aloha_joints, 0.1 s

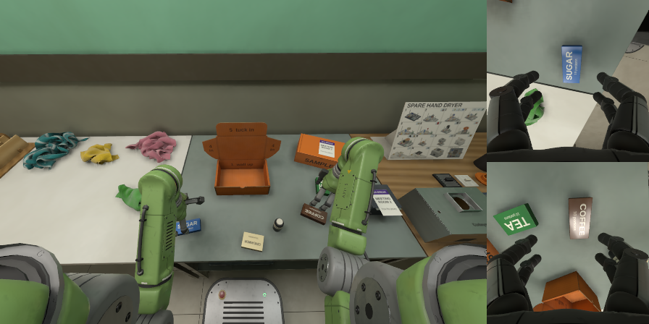R joints 21 -32 94 55 115 161 -61, 440 -302 117, 4 9 -100, -88 47 1, 94, tips 18 -55 146, 18 55 146, -18 55 146, -18 -55 146. L joints -1 -60 88 94 97 165 112, 350 224 115, 7 11 -99, -98 -18 -9, 89, tips 19 52 147, 18 -53 147, -18 -53 147, -18 52 147. Torso joints 680. Base. Head 0 50. Camera 119 1 702, 64 0 -77, 0 -100 0
[-0.012, -1.040, 1.543, 1.644, 1.696, 2.879, 1.955, 0.71, 0.019, 0.052, 0.147, 0.018, -0.053, 0.147, -0.018, -0.053, 0.147, -0.018, 0.052, 0.147, 0.358, -0.550, 1.646, 0.966, 2.009, 2.809, -1.062, 0.74, 0.018, -0.055, 0.146, 0.018, 0.055, 0.146, -0.018, 0.055, 0.146, -0.018, -0.055, 0.146, 0.680, 0.000, 0.000, 0.000, 0.000, 0.868]

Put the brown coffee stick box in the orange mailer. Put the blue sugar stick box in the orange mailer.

[-0.012, -1.047, 1.541, 1.656, 1.697, 2.879, 1.955, 0.71, 0.019, 0.052, 0.147, 0.018, -0.053, 0.147, -0.018, -0.053, 0.147, -0.018, 0.053, 0.147, 0.361, -0.561, 1.652, 0.973, 2.009, 2.810, -1.064, 0.74, 0.018, -0.055, 0.146, 0.018, 0.055, 0.146, -0.018, 0.055, 0.146, -0.018, -0.055, 0.146, 0.680, -0.026, -0.005, 0.015, 0.001, 0.867]
